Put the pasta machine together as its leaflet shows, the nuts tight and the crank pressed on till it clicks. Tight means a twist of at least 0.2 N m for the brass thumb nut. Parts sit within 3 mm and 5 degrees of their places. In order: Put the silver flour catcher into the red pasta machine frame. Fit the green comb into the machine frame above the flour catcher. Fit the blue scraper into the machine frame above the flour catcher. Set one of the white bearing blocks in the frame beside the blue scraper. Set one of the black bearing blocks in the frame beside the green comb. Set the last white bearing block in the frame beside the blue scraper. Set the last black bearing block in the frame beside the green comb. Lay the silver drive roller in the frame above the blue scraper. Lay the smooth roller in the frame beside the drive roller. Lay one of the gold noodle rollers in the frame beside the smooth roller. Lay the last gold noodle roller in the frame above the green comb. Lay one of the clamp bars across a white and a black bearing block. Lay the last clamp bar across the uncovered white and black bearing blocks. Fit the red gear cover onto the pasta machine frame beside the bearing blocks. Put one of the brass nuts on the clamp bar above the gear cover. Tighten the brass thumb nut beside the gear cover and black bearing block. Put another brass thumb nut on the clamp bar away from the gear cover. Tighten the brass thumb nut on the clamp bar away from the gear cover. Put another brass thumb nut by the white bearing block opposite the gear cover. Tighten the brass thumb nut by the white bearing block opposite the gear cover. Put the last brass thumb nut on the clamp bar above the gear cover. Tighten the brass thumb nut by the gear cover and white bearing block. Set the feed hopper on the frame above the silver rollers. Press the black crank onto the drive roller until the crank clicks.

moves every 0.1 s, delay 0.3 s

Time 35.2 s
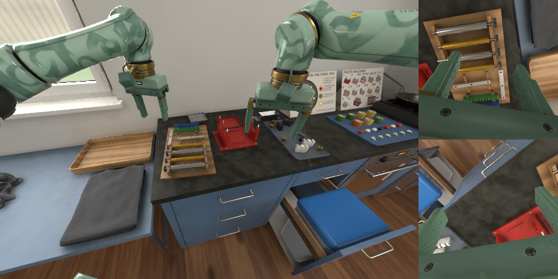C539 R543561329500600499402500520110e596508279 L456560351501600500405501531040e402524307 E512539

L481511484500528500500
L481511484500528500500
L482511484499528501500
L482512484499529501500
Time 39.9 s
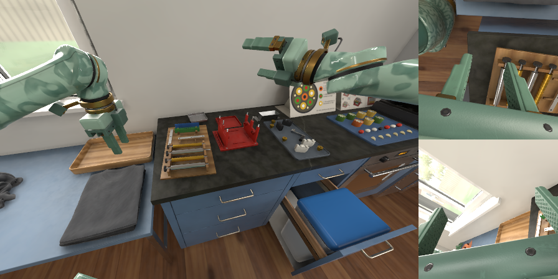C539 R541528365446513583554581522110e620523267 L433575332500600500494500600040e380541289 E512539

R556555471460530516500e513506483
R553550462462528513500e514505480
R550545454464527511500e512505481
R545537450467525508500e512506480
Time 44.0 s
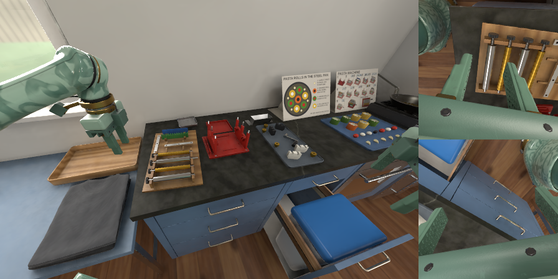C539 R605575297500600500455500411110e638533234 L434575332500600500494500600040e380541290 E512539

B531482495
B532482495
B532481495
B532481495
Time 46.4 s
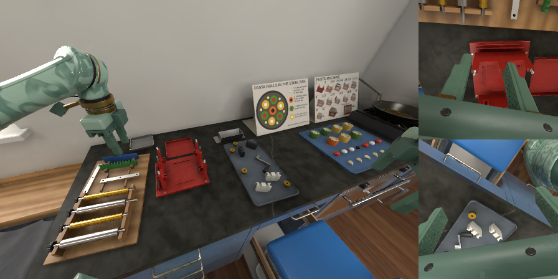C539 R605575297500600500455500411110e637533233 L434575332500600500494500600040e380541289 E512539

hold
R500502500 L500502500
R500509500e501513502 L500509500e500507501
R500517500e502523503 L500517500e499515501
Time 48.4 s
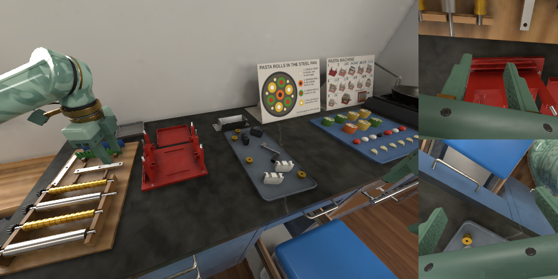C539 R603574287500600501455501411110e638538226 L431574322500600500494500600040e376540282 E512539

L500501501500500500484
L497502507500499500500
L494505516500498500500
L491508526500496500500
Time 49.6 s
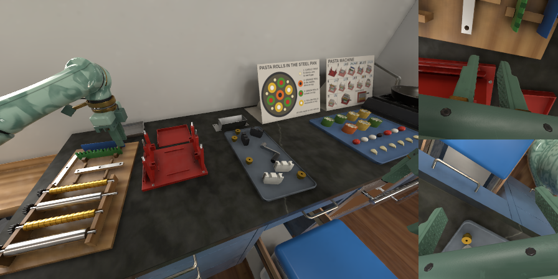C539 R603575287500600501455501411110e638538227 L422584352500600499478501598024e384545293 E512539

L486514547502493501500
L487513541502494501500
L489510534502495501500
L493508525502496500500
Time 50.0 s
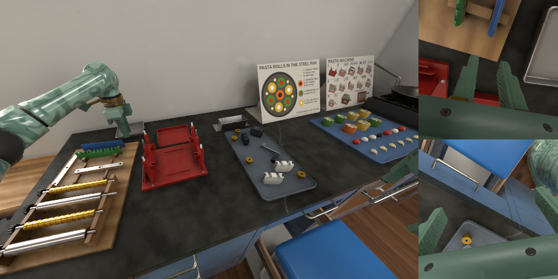C539 R603575287500600501455501411110e638538226 L415591373500600498468502595024e396548304 E512539

L495506516501497501500
L497503508
hold
hold
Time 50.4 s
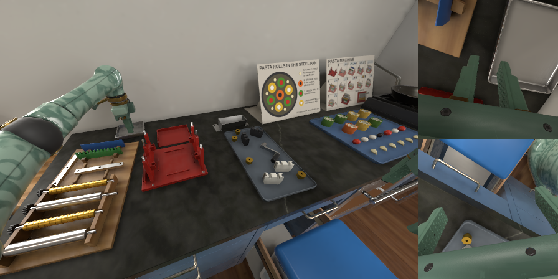C539 R603575287500600501455500411110e638538227 L412594382500600498463502593024e409548311 E512539

L500499500501500500500
hold
hold
L500508499
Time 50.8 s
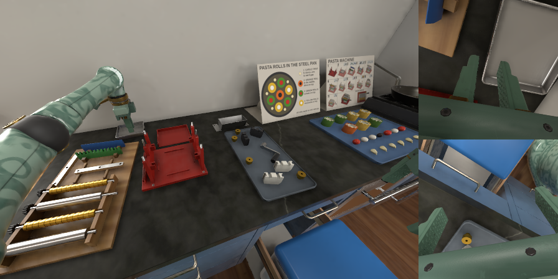C539 R603575287500600500455500411110e638538227 L412594383500600500463500593024e409548311 E512539

L500517499
L500521499
L500517500
L500509499
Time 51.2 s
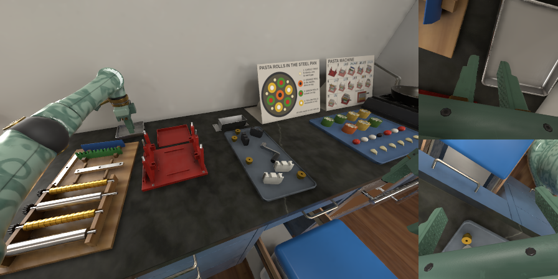C539 R603575287500600500455500411110e638538227 L411599383500600500463500593024e409550311 E512539

hold
hold
L500500500500500499476
hold
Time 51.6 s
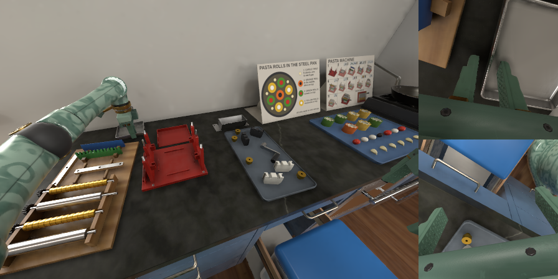C539 R603575287500600500455500411110e638538227 L412602383500600500463500593024e409552311 E512539

hold
hold
hold
hold
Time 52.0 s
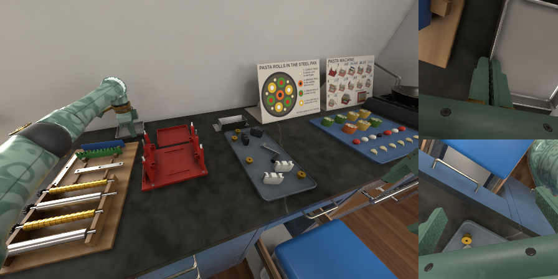C539 R603575287500600500455500411110e638538227 L412603383501600500463500593002e409552311 E512539

L500491499
L500483498
L501473495
L503468490
L506468480
L509473470500501501500
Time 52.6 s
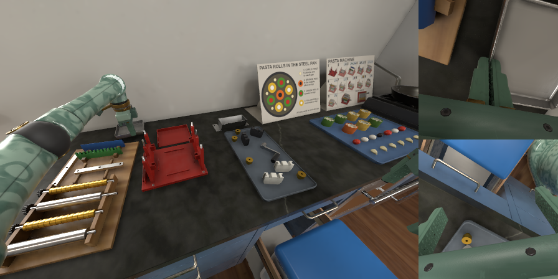C539 R603575287500600500455500411110e638538226 L412598382501600500463501593002e407550310 E512539

L509482466
L509488469
L507493477
L505495485
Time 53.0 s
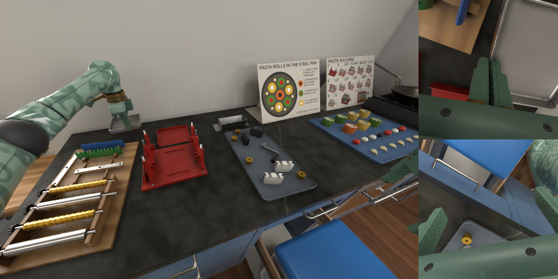C539 R603575287500600500455500411110e638538227 L415586372499600501464499593002e396547304 E512539

L503497492
hold
hold
hold
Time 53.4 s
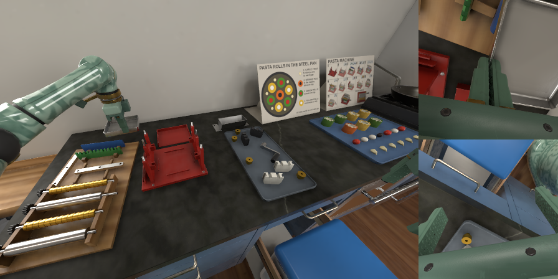C539 R603575287500600500455500411110e638538227 L418584365500600500464500593002e391546300 E512539

B500500505
B500499518
B499499536
B498499551
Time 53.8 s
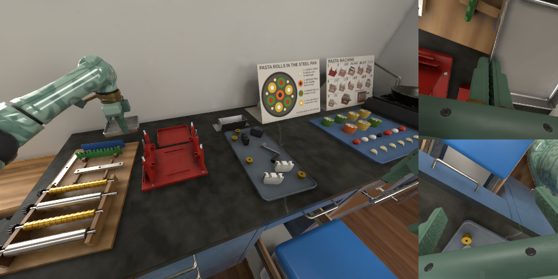C539 R603575287500600500455500411110e638538227 L418584365500600500464500593002e391546300 E512539

R499499499 B498499559
B498498560
B498498553
L501499499 B499499540
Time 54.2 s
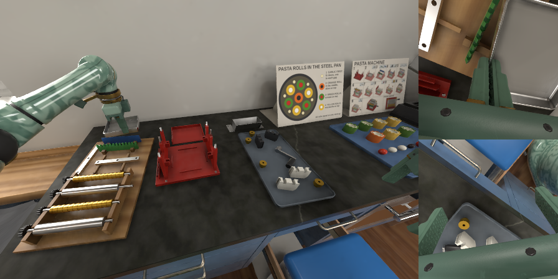C539 R603575287500600500455500411110e638538227 L418584365500600500464500593002e392546300 E512539

B499500522
hold
hold
hold
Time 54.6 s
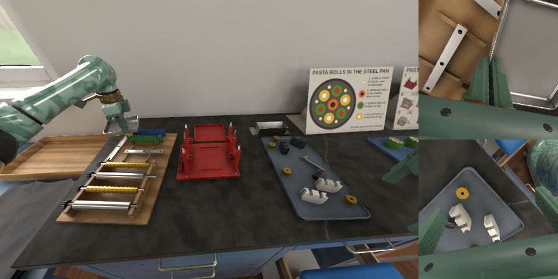C539 R603575287500600500455500411110e638538226 L418584365500600500464500593002e392546300 E512539

hold
hold
hold
hold
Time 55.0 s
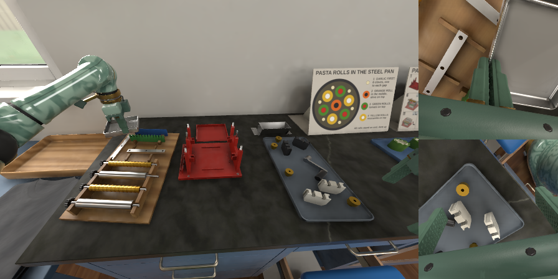C539 R603575287500600500455500411110e638538226 L418584365500600500464500593002e391546300 E512539

L508496497500501500500
L517492494500502500500
L528487490500503500500
L535484487500503500500
L542482485500504500500
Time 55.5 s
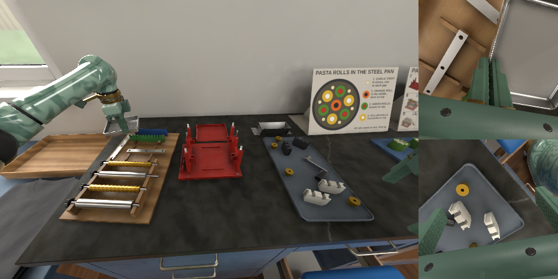C539 R603575287500600500455500411110e638538226 L420583364500600500465500594002e392545300 E512539

L546480484500505500500
L547479483500505500500
L547479483500505500500
L547480483500505500500
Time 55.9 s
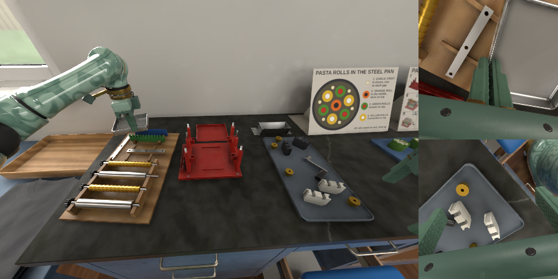C539 R603575287500600500455500411110e638538226 L435576359500600500469500595002e396541304 E512539

L548480483500505500500
L548481483500505500500
L548484483500505500500e530488513
L549490483500505500500
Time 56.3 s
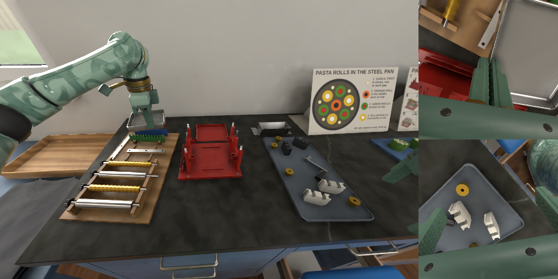C539 R603575287500600500455500411110e638538226 L455568352499600500476500597002e404533309 E512539

L550496483500505499500
L551499482500505499500
L550500482500505499500
L550499482501505500500
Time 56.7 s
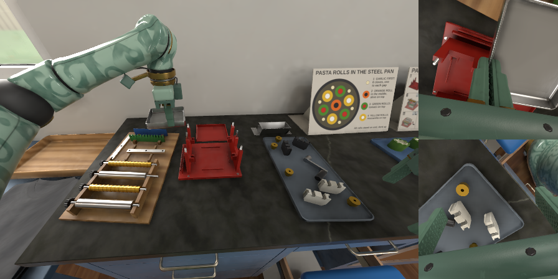C539 R603575287500600500455500411110e638538226 L476563345499600500483500599002e418529314 E512539

L549502483501505500500e539501506
L539515486500504499500
L527529490500503499500
L515537494
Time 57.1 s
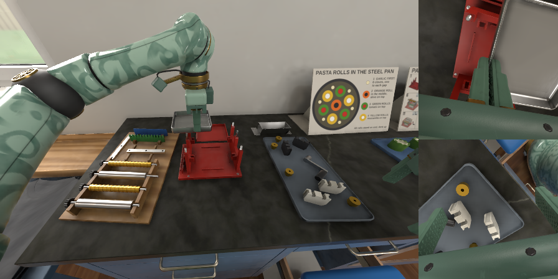C539 R603575287500600500455500411110e638538226 L497563338499600500491500600002e434527317 E512539

L508536497
L504528498
L501518499
L500509499
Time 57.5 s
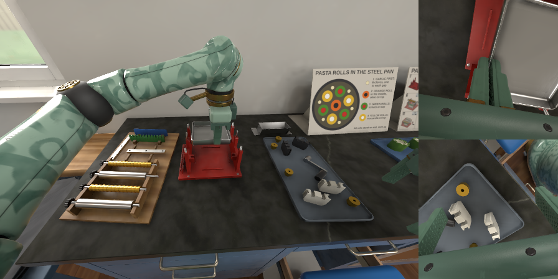C539 R603575287500600500455500411110e638539226 L508575334499600500494500600002e440537319 E512539

hold
hold
hold
hold
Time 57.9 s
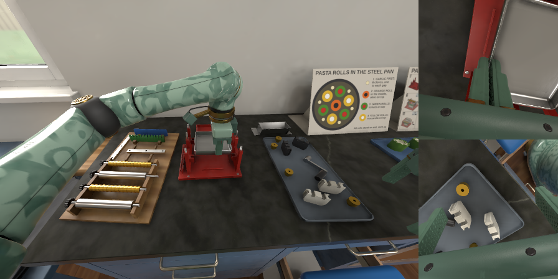C539 R603575287500600500455500411110e638539226 L509582334500600500494500600002e440541319 E512539

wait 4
L499499499
hold
hold
hold
L499506499500500499500
L499514499500500498500
L499521500
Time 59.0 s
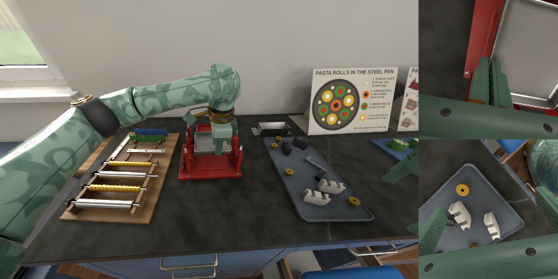C539 R603575287500600500455500411110e638539226 L509582334500600500494500600002e440541319 E512539

L500524500e499523499
L500523499
L500518499
L500509499
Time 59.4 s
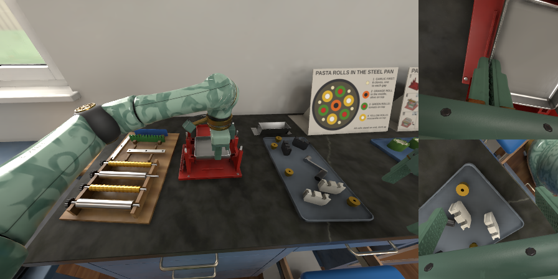C539 R603575287500600500455500411110e638538226 L508592334501600499494501600002e439548319 E512539

hold
hold
L499499500
L499500500
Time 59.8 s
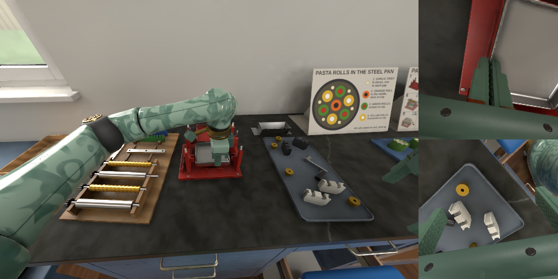C539 R603575287500600500455500411110e638539226 L508595334501600500494500600002e438552318 E512539

L499502500
L500504500
L500505500
L500505499
L500505499501500500500
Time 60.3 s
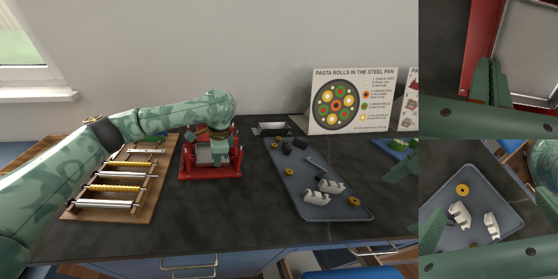C539 R603575287500600500455500411110e638539226 L508596334501600500494500600002e438552318 E512539

L500505500
L500504500
L500499500
hold
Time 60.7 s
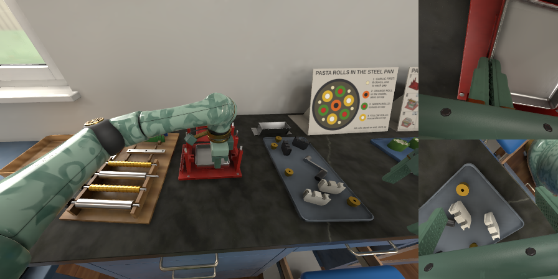C539 R603575287500600501455500411110e638539227 L508599334501600501494500600002e438554318 E512539

hold
L499499499
hold
hold
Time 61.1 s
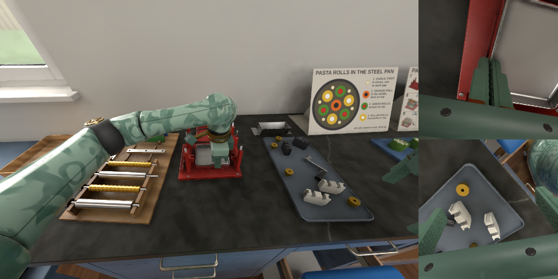C539 R603575287500600500455500411110e638539226 L508598334501600500494500600002e438554318 E512539

L500499500500500500515
L500500500500500500510
hold
L499494499
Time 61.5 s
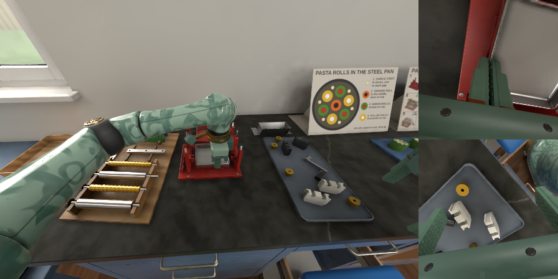C539 R603575287500600500455500411110e638539226 L508598334501600500494500600013e438554318 E512539

L499485500500500500514
L498479510500501500500
L495480524
L492486538
